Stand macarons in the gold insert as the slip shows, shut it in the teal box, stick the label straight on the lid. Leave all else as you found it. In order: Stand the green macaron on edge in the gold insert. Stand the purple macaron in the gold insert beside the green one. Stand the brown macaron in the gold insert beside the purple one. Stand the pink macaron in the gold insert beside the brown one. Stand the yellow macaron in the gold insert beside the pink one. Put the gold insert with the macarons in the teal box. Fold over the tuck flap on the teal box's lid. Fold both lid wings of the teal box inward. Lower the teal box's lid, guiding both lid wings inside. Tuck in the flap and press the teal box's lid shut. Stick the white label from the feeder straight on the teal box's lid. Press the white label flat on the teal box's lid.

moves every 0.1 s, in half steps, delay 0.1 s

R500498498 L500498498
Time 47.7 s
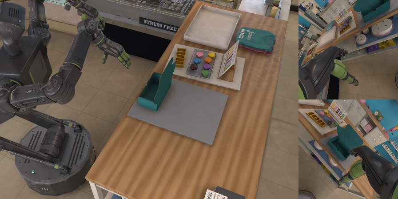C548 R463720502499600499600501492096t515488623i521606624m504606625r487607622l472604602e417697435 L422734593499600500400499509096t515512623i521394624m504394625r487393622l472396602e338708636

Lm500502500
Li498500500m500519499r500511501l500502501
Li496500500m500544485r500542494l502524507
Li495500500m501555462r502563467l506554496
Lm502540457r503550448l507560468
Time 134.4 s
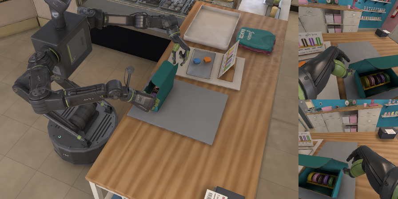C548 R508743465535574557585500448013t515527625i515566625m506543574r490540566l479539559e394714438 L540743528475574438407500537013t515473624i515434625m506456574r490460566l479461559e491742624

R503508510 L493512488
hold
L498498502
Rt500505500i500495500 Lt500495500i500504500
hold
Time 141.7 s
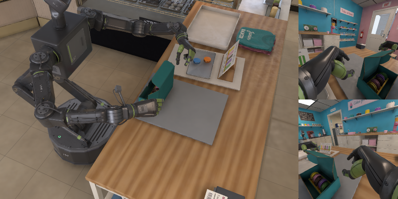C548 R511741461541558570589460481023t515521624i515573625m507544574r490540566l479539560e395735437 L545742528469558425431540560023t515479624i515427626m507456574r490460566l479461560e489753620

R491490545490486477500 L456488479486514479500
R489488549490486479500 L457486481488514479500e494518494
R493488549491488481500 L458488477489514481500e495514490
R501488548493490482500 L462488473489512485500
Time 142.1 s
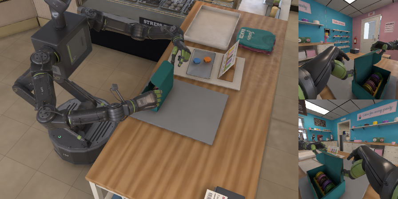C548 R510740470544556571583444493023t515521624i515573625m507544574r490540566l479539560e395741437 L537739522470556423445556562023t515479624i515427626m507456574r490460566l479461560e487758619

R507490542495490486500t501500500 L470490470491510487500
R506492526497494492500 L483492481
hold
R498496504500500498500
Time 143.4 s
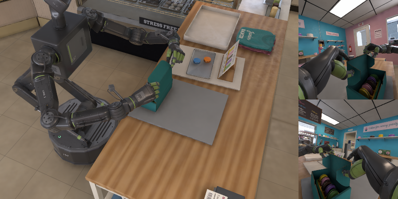C548 R507739480548549573567426505023t515520624i515573625m507544574r490540566l479539560e396752440 L527739519470549418463573557023t515479624i515427626m507456574r490460566l479461560e484766616

R475518512496484470500e510568533 L475518514478516477500
R479520512496486476500e510554531 L477520512483514481500
R481520511495488484500t500499500e508538524 L481518509489512487500i500501499
R487516509498496496500e497520510 L486516507500504498500t500501500i500502499
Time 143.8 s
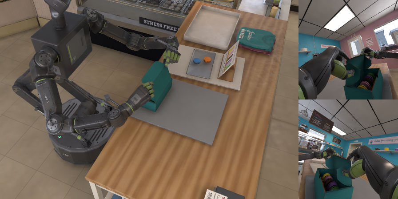C548 R502742483550541576549414514022t516522624i515574625m507544574r490540566l479539560e397767447 L522742521469541414482586548023t516479624i515426626m507456574r490460566l479461560e480773613

R490516507503508514500 L490516505509492511500
R492514507508516524500t499499500i500498500 L490514505513484519500t499501500
R494514506508516526500t499499500 L492512505516484521500
R496514506506514526500 L494514502518484521500
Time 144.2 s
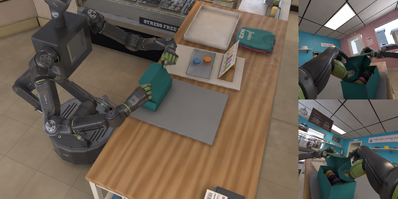C548 R500746484550543575555417510023t516521624i515574625m507544574r490540566l479539560e393768446 L520746522470543415476583550023t516480624i515427625m507456574r490460566l479461560e477776617

R500512504504514526500 L498514500517486519500
R502512502504512528500t500499500i500498500 L500514498519488519500
R502510500502510530500 L502510498523490518500
R502510498502508528500 L504508500523492518500i500500501
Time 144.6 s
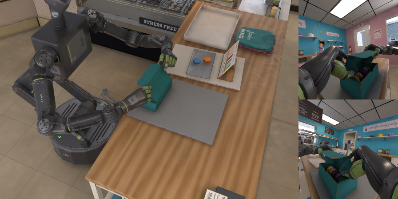C548 R500750484548550572571430501023t515520624i515573625m507544574r490540566l479539560e388762441 L519750522471550418459570558023t515480624i515427625m507456574r490460566l479461560e478775625

R502506500502506524500 L502506500517494517500
R502504500501504518500 L502504500513496511500e511476511
L500500500506498506500
hold
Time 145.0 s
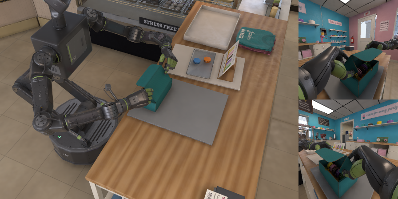C548 R500752484542557571582443497024t515520624i515573626m507544574r490540566l479539560e388753438 L520752522469557424449557564024t515480624i515426626m507456574r490460566l479461560e481769628

Li500502499
hold
R494498504499500508500 L494498502506502504500
R484498507498498522500 L484498503517506511500
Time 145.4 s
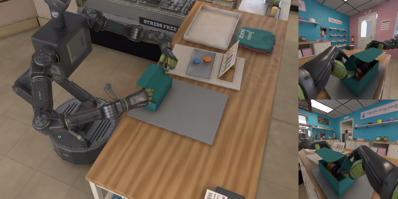C548 R500752484541558571583444497024t515520624i515573626m507544574r490540566l479539560e388752438 L520752522468558425448555565024t515480624i515426625m507456574r490460566l479461560e481768628

R478498508498498530500t500501500e501448488 L482500503525506516500
R484504505498498534500i500498499e505454492 L486506505529504518500
R490502497502500532500t501488500i500511499e512470497 L492506505529506518500
R491492483508504524500t501472499i499527499e504480498 L496504500529508516500t501499501
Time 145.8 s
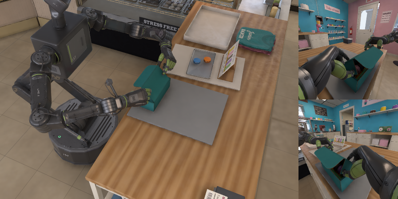C548 R496753485528565570592462499024t514520624i515574625m507544574r490540566l479539560e388744436 L517753523459565436445538574024t515480624i515427625m507456574r490460566l479461560e484761628

R490480471511508519500t502465497i500530499e492476495 L498502496531508514500i500502500
R487474465514512521500t500480498i500517499e492474495 L498500496533508512500
R490478471514514523500t500496500i501503500 L498502496533508510500
R497486482514516525500t499504502 L500502496533508510500t501499499
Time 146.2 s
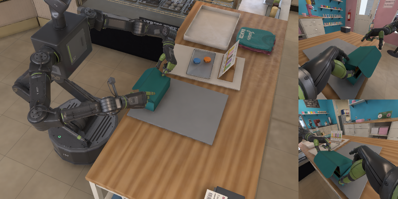C548 R495751480521565573597477493069t516489623i515602625m507544574r490540566l479539560e387739435 L517754523450572452446517582024t515480625i515427625m507456574r490460566l479461560e489752622

R501496492516514527500 L500500494533510510500t501499499
R502498496516514525500t500502501 L501496492533510508500
R502498498516516525500 L502490494526508506500
R502498500516516525500 L502484498t499501500
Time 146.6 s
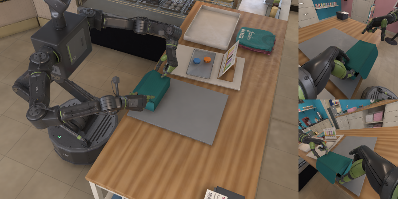C548 R494749476517559579598500479067t515491624i515602625m507544574r490540566l479539560e387735434 L517754523441577477452490587022t516479624i515428625m507456574r490460566l479461560e491742611

R502498502516514527500 L504482500i499499501
R502498504514514527500 L506482500
R502500502514514525500 L506482498i499499500
R502502500516516525500 L508482497i500499500
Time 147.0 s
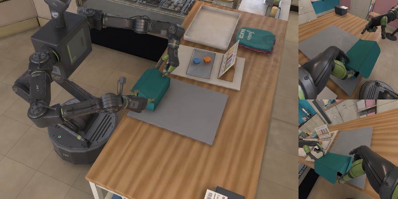C548 R495749476515553584593522470066t515491624i515602625m507544574r490540566l479539560e389733435 L518751522439578482454484587023t515480624i515427626m507456574r490460566l479461560e492737607

R502500502514514523500 L506486498
R502498504509508515500
R500498504505504510500
R498498502502502506500
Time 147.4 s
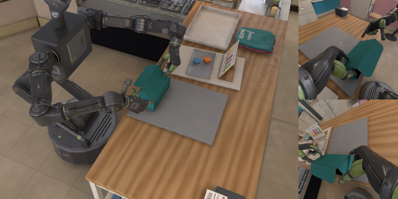C548 R495749476515547587585539464066t515491624i515602625m507544574r490540566l479539560e392731435 L519749521439578482454484587024t515480624i515427626m507456574r490460566l479461560e492735605

R498498502
hold
hold
hold
R503496514502500502500 L496498506500508500500
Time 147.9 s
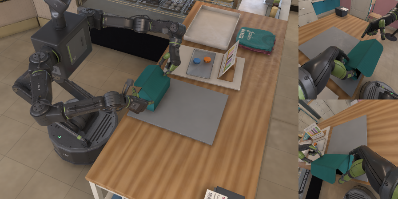C548 R496749476514546588583543464066t515491624i515602625m507544574r490540566l479539560e392731436 L519749521440578482454484587024t515480624i515426626m507456574r490460566l479461560e492735605

R508496528504500504500e516492503 L493496511500514500500
R510496533504500506500 L491496513500516500500
R511496535504500506500 L493498513500512500500
R508498533504500506500 L494500506500506500500
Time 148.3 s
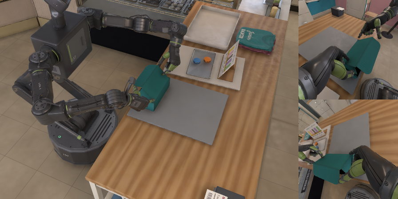C548 R497749480514544589582545465066t515491624i515602625m507544574r490540566l479539560e395729436 L519748523438578486460484590024t515480624i515426626m507456574r490460566l479461560e492734603

R508496530502500504500 Li500501499
R503498518498500498500 L498498502
R499502508495500492500t500501500
R496506502493498490500t500507502i500494502m500500499l500501499
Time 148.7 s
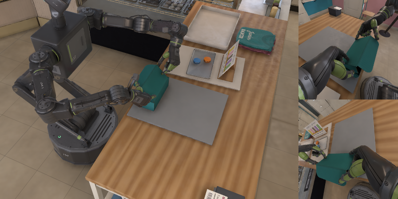C548 R499749486512543589581548466066t515491624i515602625m507544574r490540566l479539560e397729437 L518749524438578489464484592023t515480624i515427625m507456574r490460566l479461560e492734603

R496506502491498489500t500503500i500497500m499500500l500501500
R498504502491500489500t500505501i500495501
R498506502491498491500t500511502i500490502m500500497r500500497l500500497
R500506502491498489500t499519503i500483503l500500497
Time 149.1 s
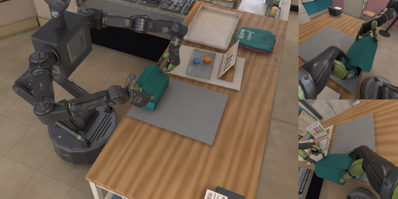C548 R498750486515547587585539464061t516494625i515597626m506544574r490540566l479540559e395730437 L518749524438578489464484592023t515480624i515427625m507456574r490460566l479461560e491734603

R500506502491498487500t499515503i500487502m501500497r500500497l501500497
R500508502493498488500t500516502i500485501m500500497r500500497l501501498
R500508502493498488500m500500497l501501498
R502508502493498490500t500509500i500491500m500500497r500500497l500500498
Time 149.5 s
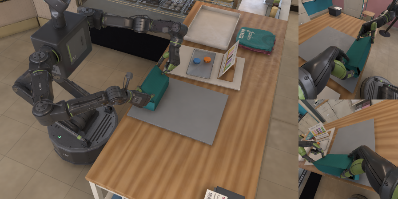C548 R499752486518550584588529463043t515507627i516587628m506544570r490540562l479540556e394731436 L518749524438578489464484592023t515480624i515427625m507456574r490460566l479461560e491734603

R502510502493498492500t500504500i500496500m500500497r500500497l500500498
R502508502496500496500m500500497l500500498
Rt500506500i500496500r499501498l500501498
R500502502500500500500t500508500i500494500m500501498
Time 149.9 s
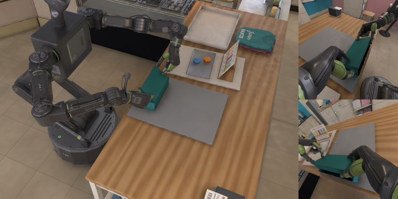C548 R499753486521553582590522463040t516508627i516583628m506544566r490540559l479540553e393732436 L518749524438578489464484592023t515480624i515427625m507456574r490460566l479461560e491734603

Rt500510500i500493500r500501499
Rt500510499i500492499r500501499
Rt500510499i500492499m500500499l500501499
Rt499510499i499492499r500501499
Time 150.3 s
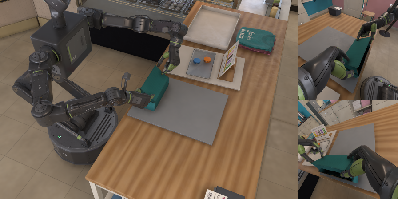C548 R500753486522553582590521463037t516511627i516581628m506545564r490541557l479541552e393733436 L518749524438578489464484592023t515480624i515427625m507456574r490460566l479461560e491734603

Rt499510499i499490499r500501499
Ri500490499
Rt500510498i500489498
Rt500510498
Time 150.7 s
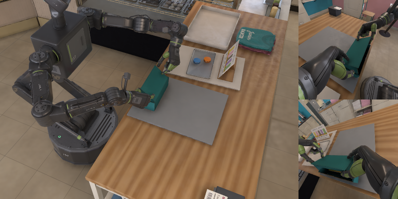C548 R500753486522553582590521463034t516514626i516580628m506545563r490542556l478542551e393733436 L518749524438578489464484592023t515480624i515427625m507456574r490460566l479461560e491734603

Rt500513497i500487497
Rt501523495i501477494m500500499
Rt500518497i500482496
Rt500512498i499488497
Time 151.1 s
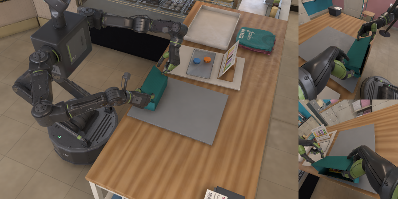C548 R500753486522553582590521463026t516519625i517576626m506545563r490543556l478542551e393733436 L518749524438578489464484592023t515480624i515427625m507456574r490460566l479461560e491734603

Rt500507499i499493499
Rt501504499i499495499m500500502r500500501l500499501
Rt501504500i499496500m500499503r500500502l501499502
Rt501503500i499497500m500499504r500499503l501499503
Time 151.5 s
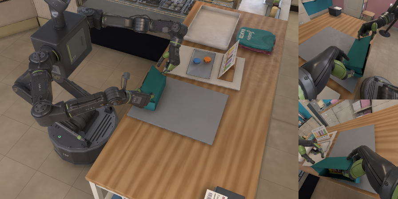C548 R500752486522552582591520463023t514520624i517573625m506545563r490542556l478542551e393732436 L518749524438578489464484592023t515480624i515427625m507456574r490460566l479461560e491734603

Ri498498500m500499504r500499503l501499503
Rt501504500m500500504r500499503l500499503
Rt501504500i498499500m500500504r500499503 L498498502
R494512504496500496500t501504500r500499503l500499502 L490502507500496500500
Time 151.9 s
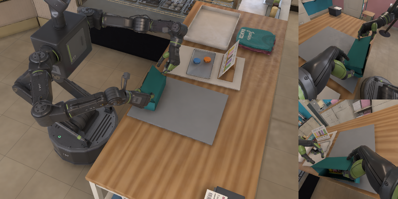C548 R500752486522552582591520463024t514518624i517572626m506544568r490541560l479540555e393733436 L518749524438578489464484592023t515480624i515427625m507456574r490460566l479461560e491734603

R492518505491500487500m500500502e484502495 L481506513500490500500
R490520507489500481500t502504500l501500501 L481508515500490498500
R490520507489500481500i498500500m500500501r500500501 L487510509
R494518504493500484500t502498501i498506501m500500501r500500501l500500501 L490508505
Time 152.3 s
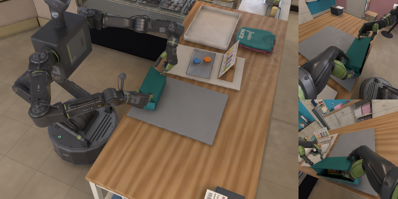C548 R499754486528554579592508462026t513517625i517572626m506544571r490540563l479539557e389733435 L515750526439578486459484590023t515480624i515427625m507456574r490460566l479461560e492738609

R496516502495500490500t502484501i498520501m500500502r500500502l500500502 L494508502
R496510498t502475499i499526499m500500503 L496506502
R493496492t501477498i500525497r500500502 L494506504
R486478479496502500500t500483496i500514497l500500501 L492510507i500499501
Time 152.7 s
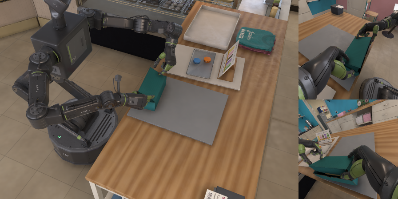C548 R498757486533554577592499462050t515502626i515591627m506544573r490540565l479539559e387735434 L514752526439578485459484590023t515480624i515428625m507456574r490460566l479461560e492740611

R481466465490504497500t500494499i500505499 L492514507
R479458451486508495500t499500500 L492516505e499508508
R480456443484510495500t500509502i500496501 L492518505e499506510
R492462448477512494500t500517501i500488501 L494520504
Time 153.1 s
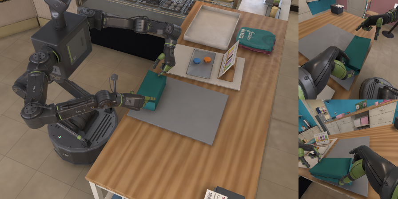C548 R495751478536558573591494459071t515488623i515604624m506544574r490540566l479539560e381732433 L513754526439578485458485590024t515480624i515427626m507456574r490460566l479461560e491741612

R507474461471516492500i500486501 L496520502
R522480468469518490500t500510500i500488500 L496514502
R528482470469518490500t500512500i500489500 L496514502i499499500
R530488470469518490500t500514500i500488500
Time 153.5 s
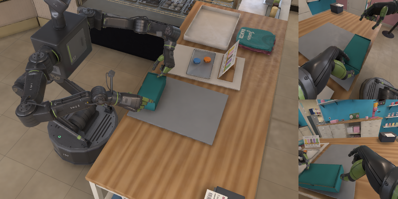C548 R497745468547568556585480452047t515505624i515589626m506544574r490540566l479539560e379729433 L512757527440578485458485590023t515480624i516427626m507456574r490460566l479461560e491743614

R532488470467520490500t500512500i500488500 L496512504502502502500
R532490470467520490500t500510500i500488500 L496498504
R530490470467518490500t500509500i499489500 L496482504t500504500i498493500
R530492470467518490500t500507500i499495500 L496464498504500500500t501516500i499480499
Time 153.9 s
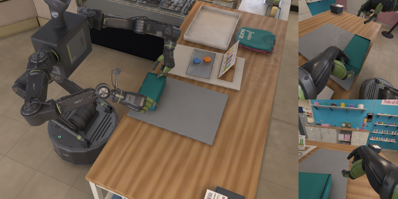C548 R504744460559575531576462447025t515519625i515574626m506544574r490540566l479539560e385729434 L512757527439578485459485590024t515480624i515427626m507456574r490460566l479461560e491743614

R530494470467520488500t500503500i500496500 L498452494504498498500i500484500
R530502470467520488500i501495499e533508508 L499458490511492489500i501492500
R534508468467518490500t500501500i500498500e537512511 L499468488521488482500
R539514461467518490500e541522513 L497474484525486478500t500501500
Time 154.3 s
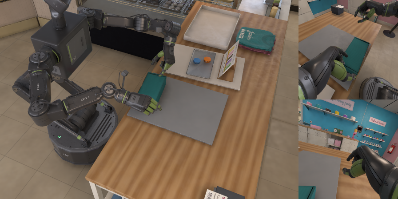C548 R511744452567574504565444449015t515525625i515567625m506544574r490540566l479539560e391731435 L512749525442580487456482588047t515495624i515410625m507456574r490460566l479461560e492737611

R543524457467520490500e541532515 L499476480525486478500
R543530455467518488500e545534519 L499482484519490483500
R543536457469518490500 L497486488513492489500
R534532468475514492500 L498494496508496493500
